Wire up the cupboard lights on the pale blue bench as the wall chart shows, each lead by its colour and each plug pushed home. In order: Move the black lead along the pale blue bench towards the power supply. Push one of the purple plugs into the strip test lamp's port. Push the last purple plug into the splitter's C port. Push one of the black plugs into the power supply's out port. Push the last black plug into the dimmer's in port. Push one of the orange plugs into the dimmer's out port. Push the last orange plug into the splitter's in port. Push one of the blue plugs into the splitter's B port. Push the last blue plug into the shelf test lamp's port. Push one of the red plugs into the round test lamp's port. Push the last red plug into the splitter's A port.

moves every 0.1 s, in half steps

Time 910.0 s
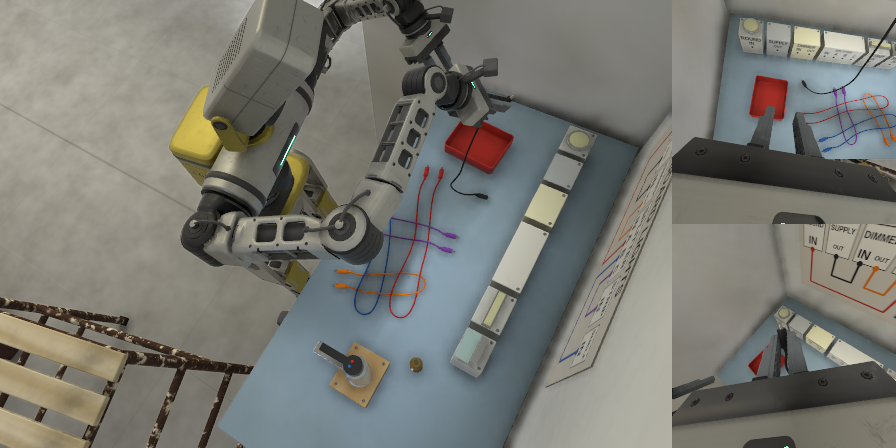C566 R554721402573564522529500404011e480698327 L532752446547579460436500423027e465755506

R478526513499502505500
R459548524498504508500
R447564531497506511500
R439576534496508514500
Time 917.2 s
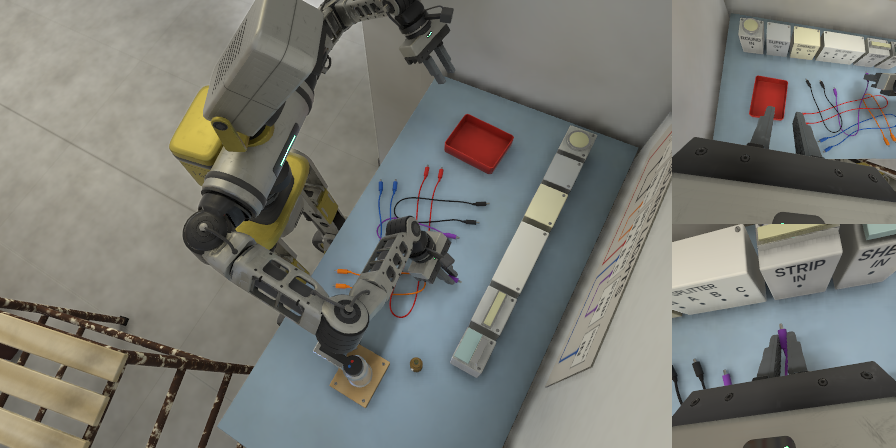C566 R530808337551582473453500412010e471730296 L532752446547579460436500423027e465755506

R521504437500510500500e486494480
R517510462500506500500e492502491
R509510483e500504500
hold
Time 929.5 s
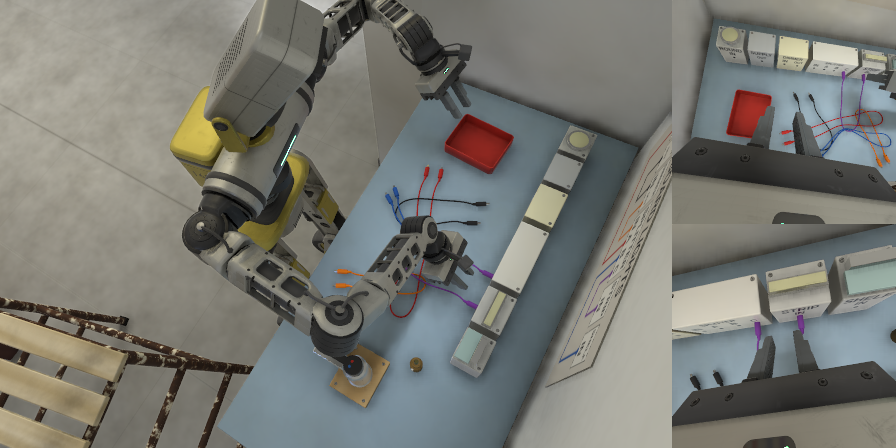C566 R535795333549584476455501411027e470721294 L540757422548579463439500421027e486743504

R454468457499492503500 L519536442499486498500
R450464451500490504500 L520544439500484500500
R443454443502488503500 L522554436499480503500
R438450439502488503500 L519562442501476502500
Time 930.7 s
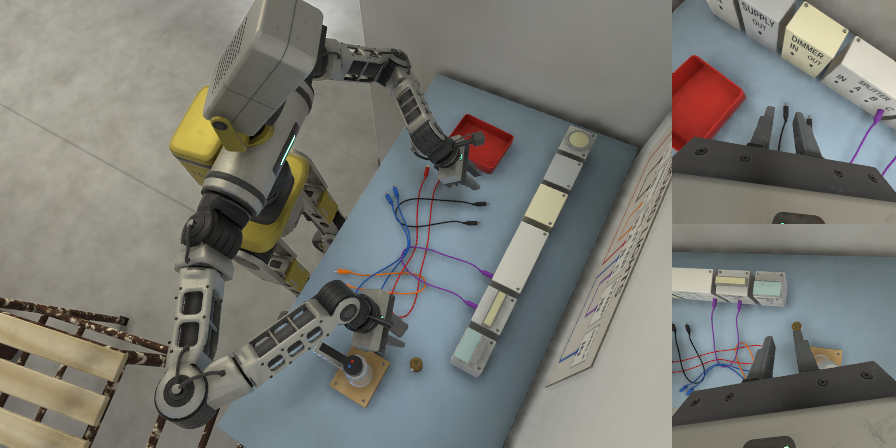C566 R496765296547588490478501402027e412709265 L549797397557581490483500401027e499770471

R437452437500488504500 L509566476498478501500e520494472
R437454437500488504500 L508556482499482503500e524488477
R439460441500490504500 L505540488501486502500e521488481
R452480454499492505500 L500520493500492500500e512494488
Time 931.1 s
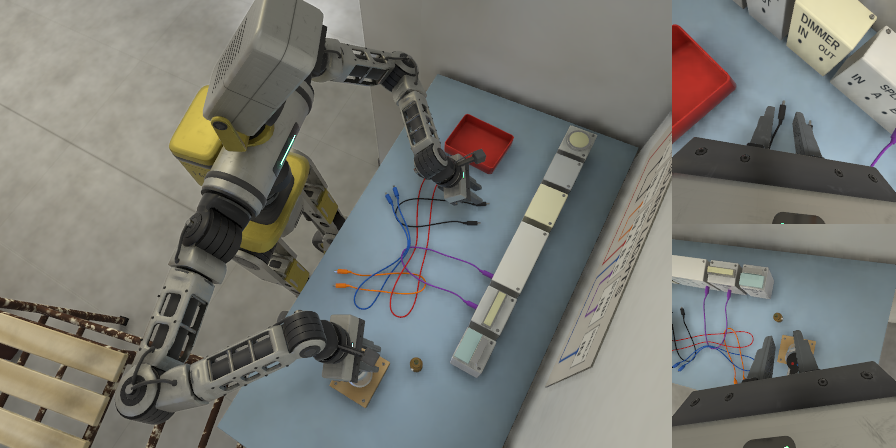C566 R483755284546589494486501401027e391716267 L550807394557582498496501400027e503768466

R468502470499494503500 L501506497
R486510485
L501500502
hold
hold
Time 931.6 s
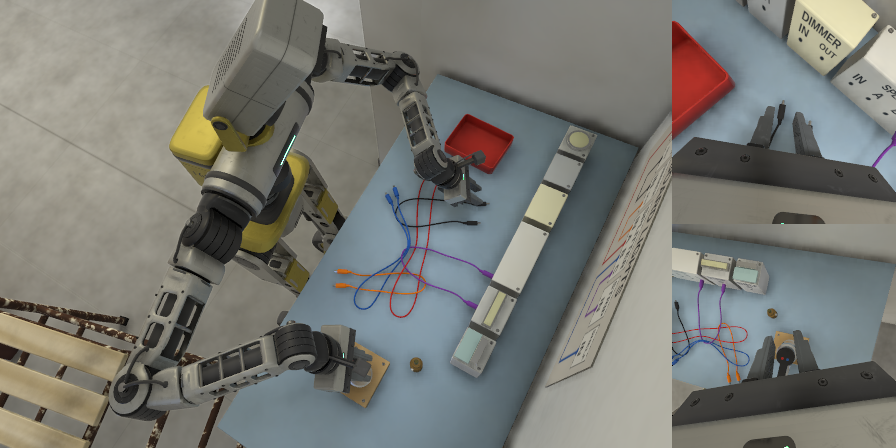C566 R480757281545589495488501401027e386720268 L550808394558582498496500400027e504768465

L503514498e503496498
L507530500500498500497e506494499
L510544501e508492498
R500500500 L510548501500498500500e510492497
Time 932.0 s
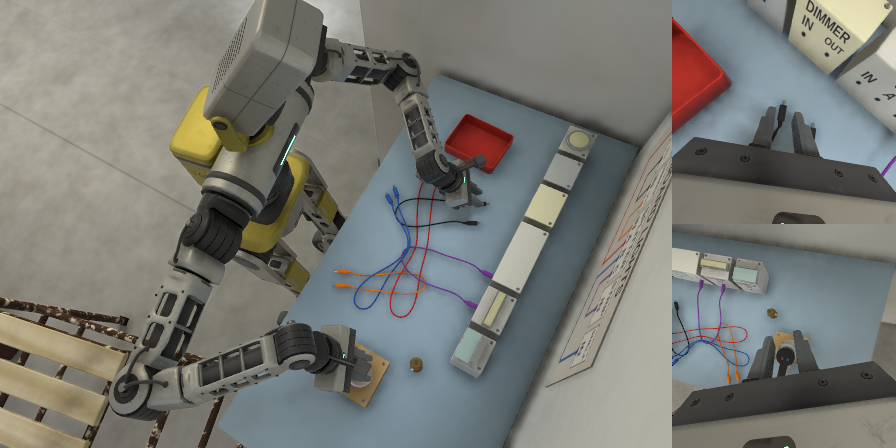C566 R480757281545589495488500401027e386720268 L552813394558582498497500400024e505767465

L509540499e509492495
L504526500e505494497
L502512499
L500504500
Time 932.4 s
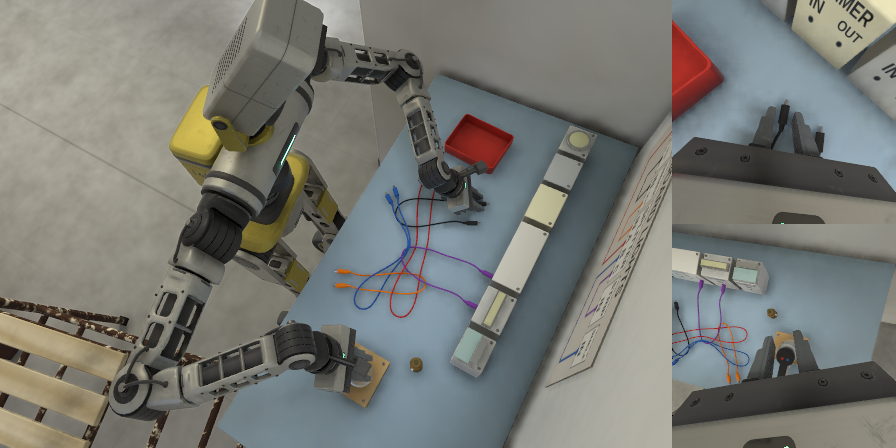C566 R480757281545589495488500401027e386719268 L553820394558582499497500400024e506765464

hold
L500500500500500500497
hold
L500500500500500500479
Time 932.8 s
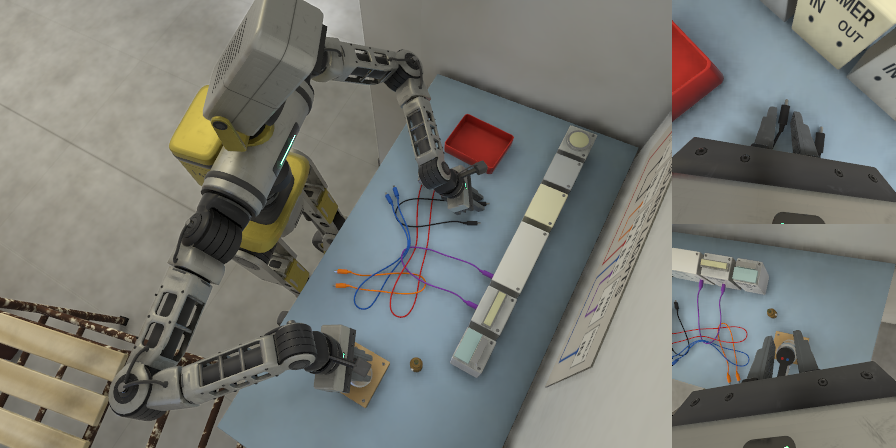C566 R480757281545589495488500401027e386719268 L553820394558582499497500400021e506766464

hold
hold
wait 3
L508490505500502500500
L516478511500508500500
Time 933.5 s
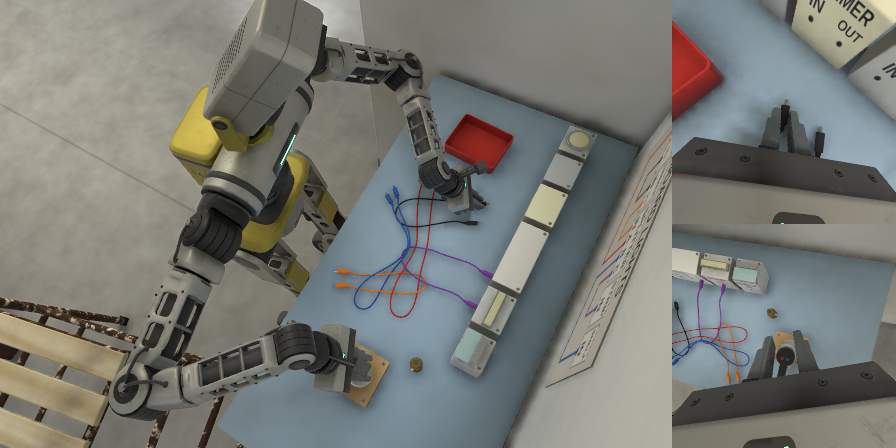C566 R480757281545589495488500401027e386719268 L553819394558582498497500400011e506765465

L533460525500516500500
L547450537501522502500
L560452546498528501500
L565464552498532501500
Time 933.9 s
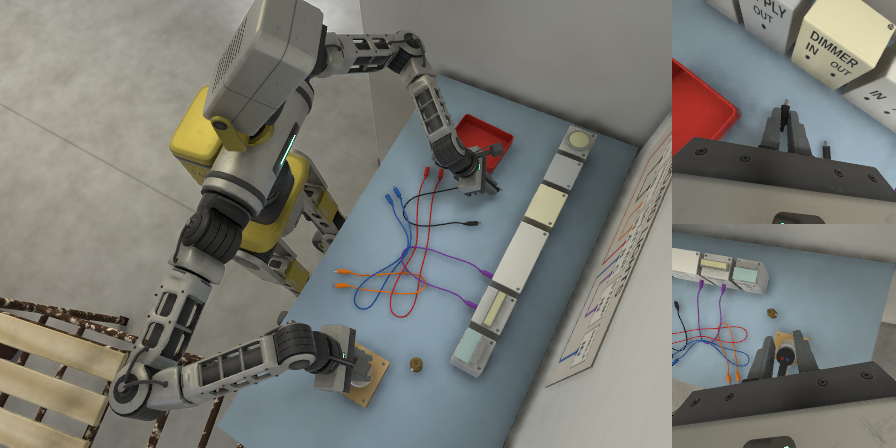C566 R480757281545589495488500401027e386719268 L562810401556582490481500402011e508757474

L569476554500534500500
L569490550500534500500
L569502543500534500500
L568512532500530500500
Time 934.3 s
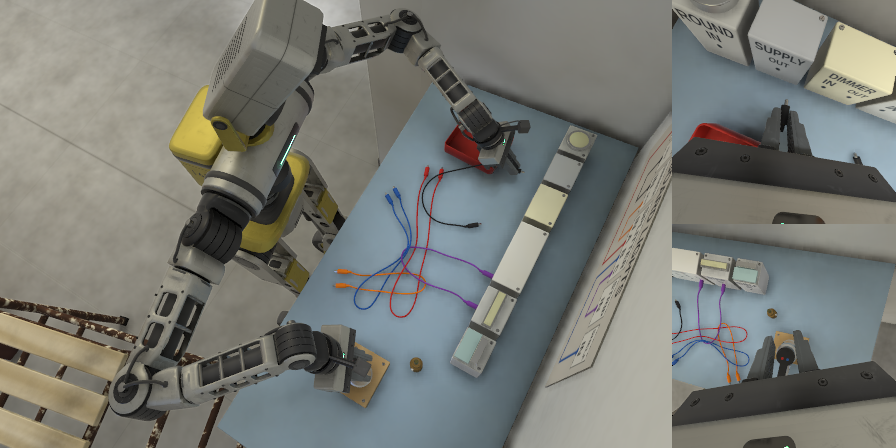C566 R480757281545589495488500401027e386719268 L577807411552582476458500409011e507749482

L555514519500520500500
L535514505501512497500
L516508500501506497500
L504504500500502500500
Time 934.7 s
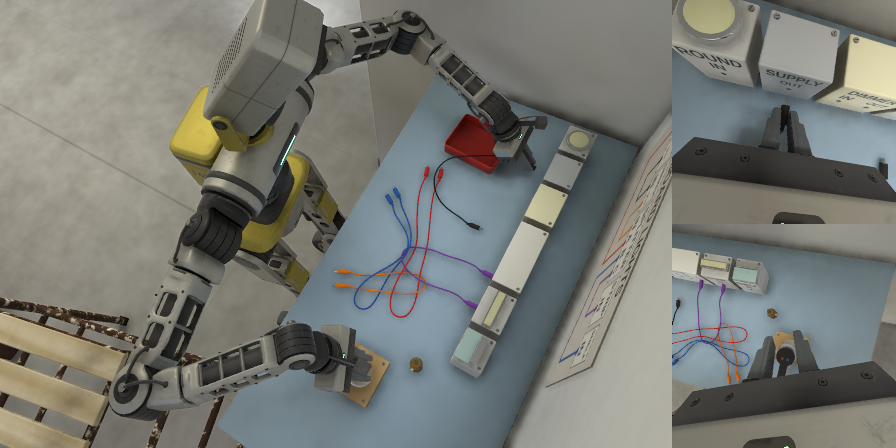C566 R480757281545589495488500401027e386719268 L586810414550582470448500414011e509749480

hold
hold
L504508495
L511516491
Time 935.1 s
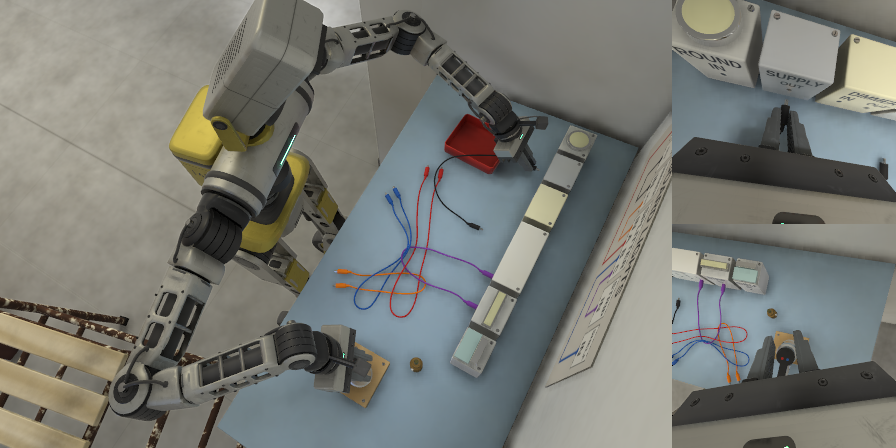C566 R480757281545589495488500401027e386719268 L586810413549582470448500414011e509749479

L514514489502500499500
L516506488
L517500490
L517498490
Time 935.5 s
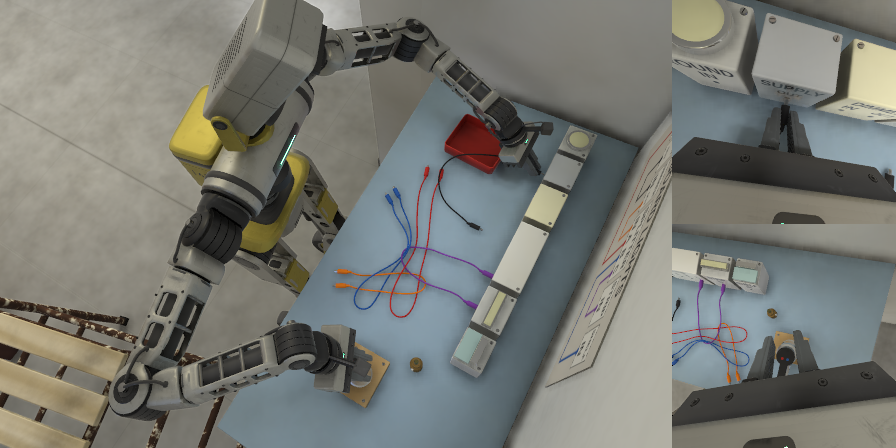C566 R480757281545589495488500401027e386719268 L589812411549582471448501414011e511750475

L517498490499500498500
L521496488498500497500
L522494487497500495500
L524492486496500493500
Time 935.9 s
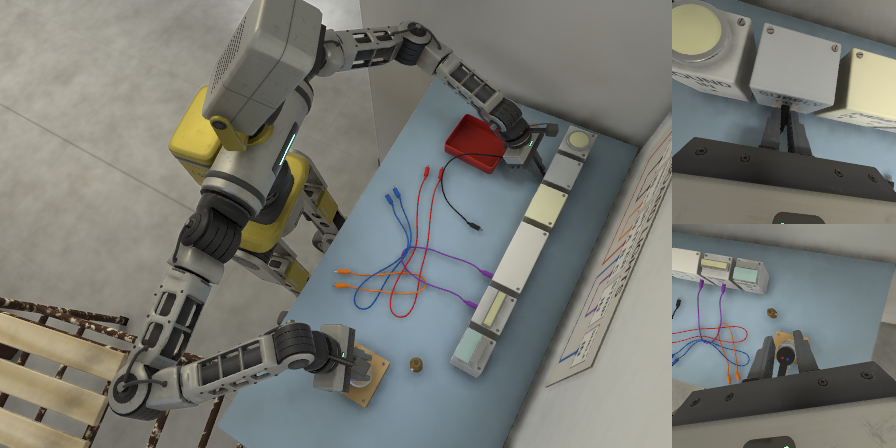C566 R480756281545589495488500401027e386719268 L592812410549582471448501415011e512751473

L522490487
L521492488
L516494491497500495500
L509496495498500497500
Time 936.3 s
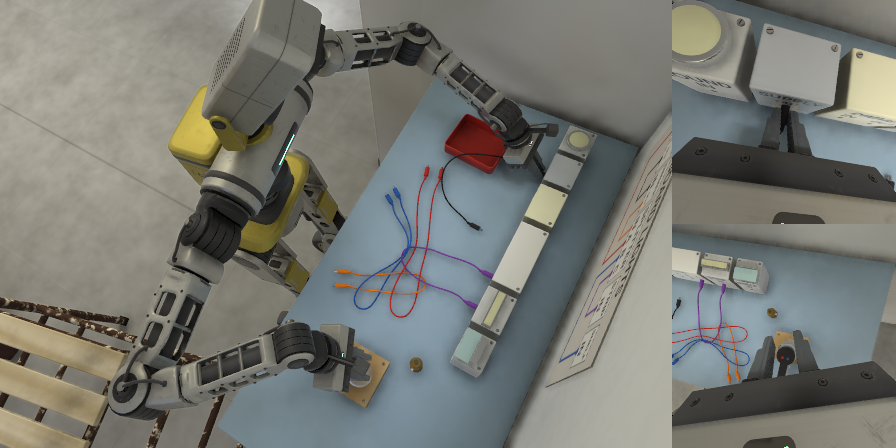C566 R480756281545589495488500401027e386719268 L592812410549582471448501415011e512751472

L502498499
L497502502499498498500
L495502503
hold
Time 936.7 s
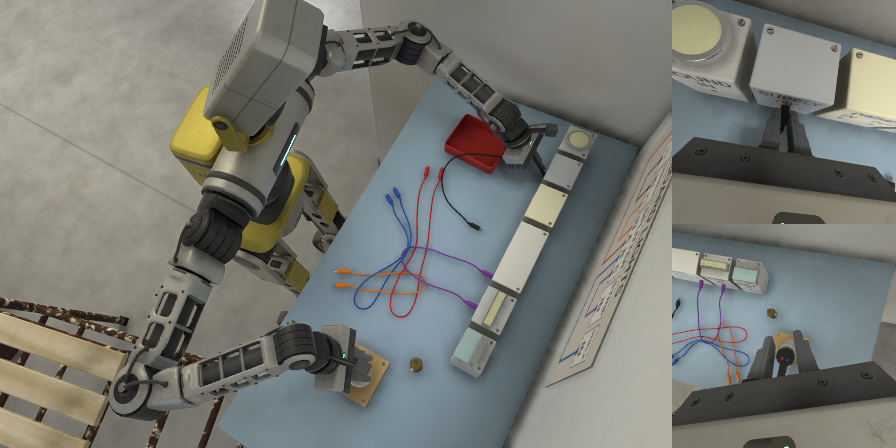C566 R480757281545589495488500401027e386719268 L592812410550581471448501414011e512751473

hold
L495502503499500503516
hold
hold
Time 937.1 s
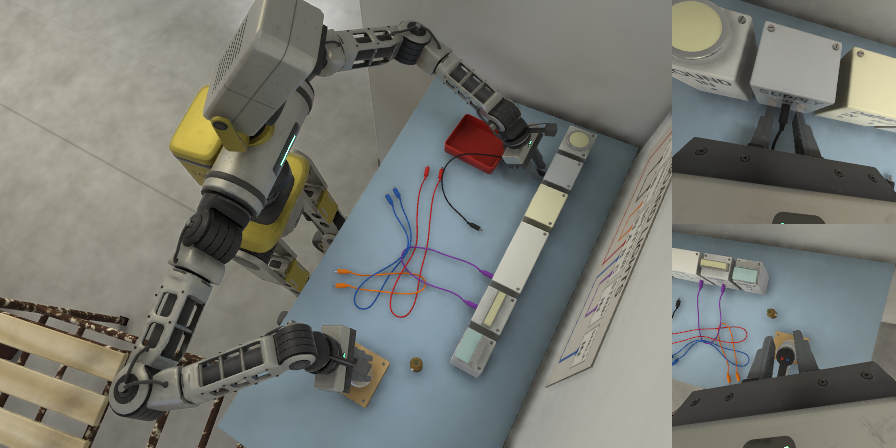C566 R480757281545589495488500401027e386719268 L591812410550582470448500414027e511751474

hold
L500498500
L493486504
L482472506e497480523
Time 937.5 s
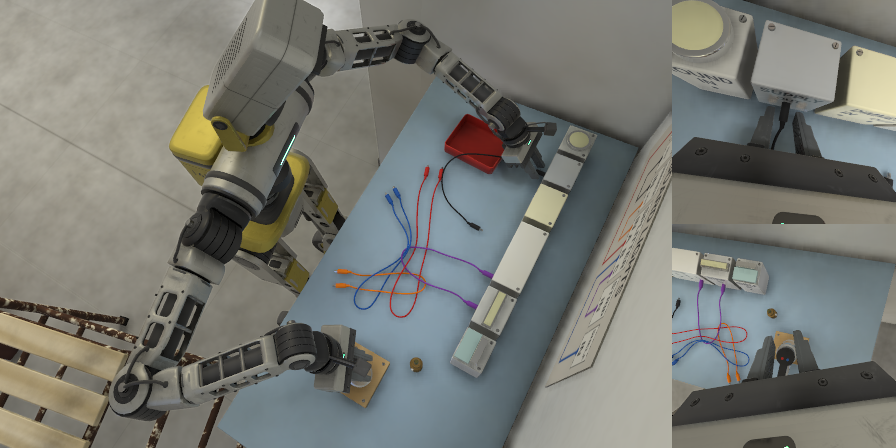C566 R480757281545589495488500401027e386719268 L590811411549582470448500414027e511750475

L466458497501502502500
L448454479502502503500
L432470459503502505500
L420492443503502505500
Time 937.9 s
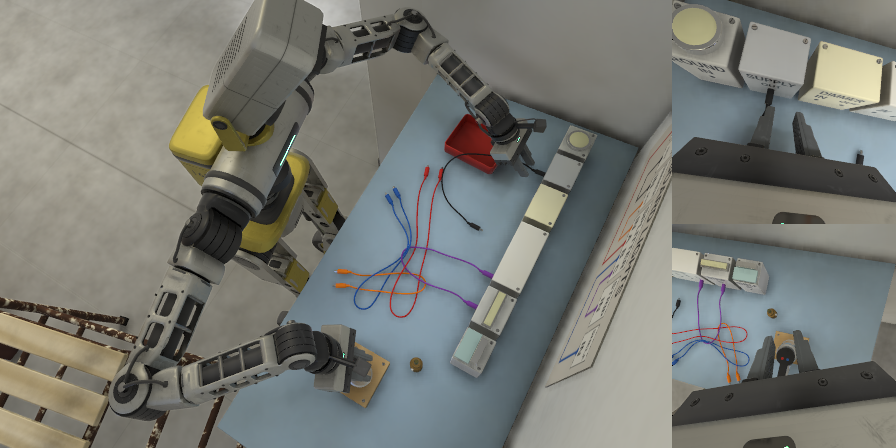C566 R480757281545589495488500401027e386719268 L580803407547583471447500415027e510746479

L414506437504502507500
L413506435504502507500
L413506435504502507500
L414506437504502507500
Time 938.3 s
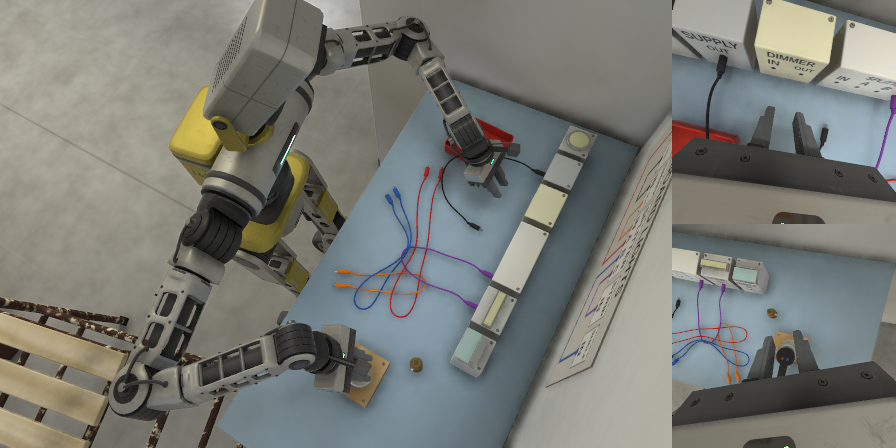C566 R480757281545589495488500401027e386719268 L561804393543586473446500416027e511750475

L417508438504504507500
L424510442504504507500e511518459
L443516459
L467518475
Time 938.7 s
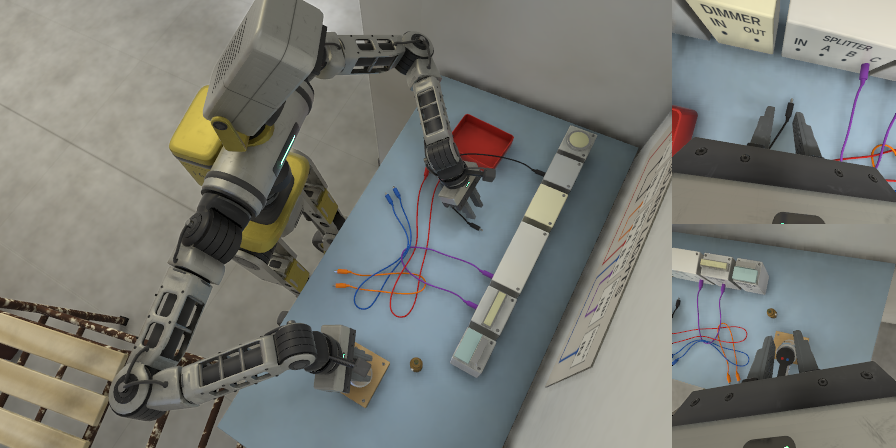C566 R480757281545589495488500401027e386719268 L546806382539588474445500417027e513755467

L484514489499500503500
R500500500
hold
hold
